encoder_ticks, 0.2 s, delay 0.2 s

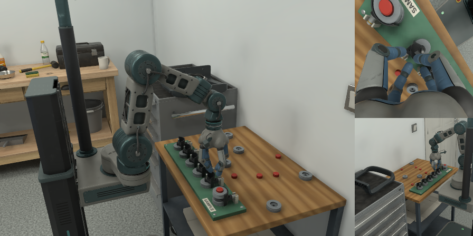R joints 79 -85 5 123 9 54 -97, 388 -169 84, -3 -10 -99, -10 99 -9, 51, tips 0 -36 158, 12 0 157, 0 34 157, -16 0 157. Torso joints 504. Base. Camera -38 -1086 714, 28 88 -39, 95 -31 -3
2947,1085,2105,3451,2150,2660,946,51,0,-36,158,12,0,157,0,34,157,-16,0,157,504,0,0,2048

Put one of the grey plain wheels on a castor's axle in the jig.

2945,1086,2099,3447,2153,2670,944,51,0,-35,157,12,0,157,0,35,158,-16,0,158,504,0,0,2048
